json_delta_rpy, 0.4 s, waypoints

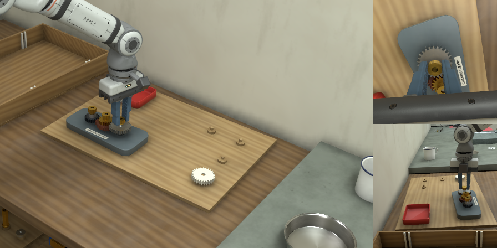R 599 -173 83, 0 0 -100, -98 20 0, 21. Base. Camera -466 -998 948, 72 43 -54, 55 -83 9

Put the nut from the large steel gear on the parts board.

{"arm": {"position": {"x": 0.4, "y": -0.1, "z": 0.3}, "rotation": {"roll": 0.0, "pitch": 0.0, "yaw": 46.5}, "grip": 0.09}}
